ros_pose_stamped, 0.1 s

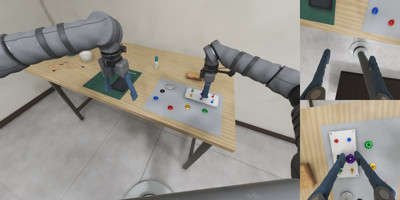R 555 -384 66, -8 -17 -98, -90 44 -1, 28. L 484 84 190, 0 0 -100, -48 -88 0, 124. Camera 98 -8 562, 66 -7 -75, -10 -100 0
right_pose: {position: {x: 0.5555, y: -0.3835, z: 0.0662}, orientation: {x: 0.526, y: -0.846, z: 0.051, w: 0.076}}
right_gripper: {position: 0.0282}
left_pose: {position: {x: 0.4844, y: 0.0838, z: 0.1899}, orientation: {x: 0.968, y: -0.250, z: 0.000, w: 0.000}}
left_gripper: {position: 0.1240}

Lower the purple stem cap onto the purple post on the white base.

right_pose: {position: {x: 0.5555, y: -0.3835, z: 0.0552}, orientation: {x: 0.526, y: -0.845, z: 0.051, w: 0.076}}
right_gripper: {position: 0.0242}
left_pose: {position: {x: 0.4845, y: 0.0838, z: 0.1898}, orientation: {x: 0.968, y: -0.250, z: 0.000, w: 0.000}}
